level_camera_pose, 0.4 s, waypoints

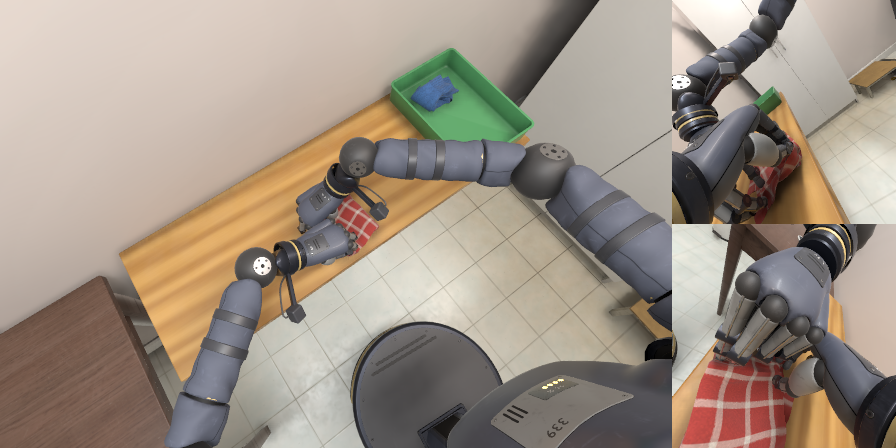R -41 734 261, 2 100 1, -86 2 -51, 17, tips 15 31 125, 24 64 126, 6 60 125, -10 41 66, -21 39 60. L 23 708 200, 40 89 21, -79 45 -40, 0, tips 17 -44 123, 16 -54 126, 5 -42 121, -10 -43 56, -22 -42 51. Base. Camera 751, -1 94 34, 100 1 0
R490684315502600501414502449017t500500500i500500500m500500500r500500500l500500500 L506677300540589521421545460000t500500500i500500500m500500500r500500500l500500500 B500500500

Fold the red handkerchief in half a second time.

R490685315502600501414502448000t502522492i499489497m499490495r500500497l500501498 L506677300540589521421545459000t501477488i504516494m500504497r499501500l501501501
